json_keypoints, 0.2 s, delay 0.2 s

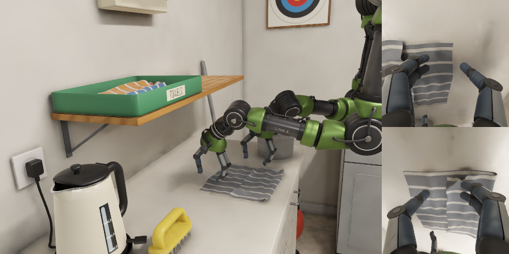R 449 63 55, 18 0 -98, -98 1 -18, 59, tips 0 -40 146, 12 37 147, -12 36 147. L 557 250 55, 15 -2 -99, 98 -10 15, 59, tips 0 38 146, 12 -39 147, -12 -38 147. Base. Camera 162 1137 482, 44 -86 -26, -89 -45 -5
{"right": {"points": [427.8, 63.4, 172.8, 487.8, 62.8, 61.5, 409.8, 63.4, 47.7], "thumb": [0.0, -39.5, 145.7], "index": [11.5, 37.1, 146.5], "middle": [-11.5, 36.5, 146.6]}, "left": {"points": [539.3, 252.3, 173.3, 596.2, 246.5, 60.7, 518.7, 254.4, 48.7], "thumb": [0.0, 37.5, 145.7], "index": [11.5, -38.5, 146.9], "middle": [-11.5, -38.2, 146.8]}, "base": [0.0, 0.0, 0.000]}

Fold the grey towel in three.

{"right": {"points": [449.8, 60.6, 171.6, 492.9, 60.7, 56.3, 439.1, 60.7, 49.0], "thumb": [0.0, -28.8, 144.8], "index": [11.5, 27.3, 145.6], "middle": [-11.5, 26.7, 145.7]}, "left": {"points": [542.4, 253.2, 170.4, 582.9, 249.3, 54.6, 531.6, 254.6, 48.1], "thumb": [0.0, 24.6, 145.8], "index": [11.5, -25.9, 146.9], "middle": [-11.5, -26.5, 146.9]}, "base": [0.0, -0.1, 0.000]}
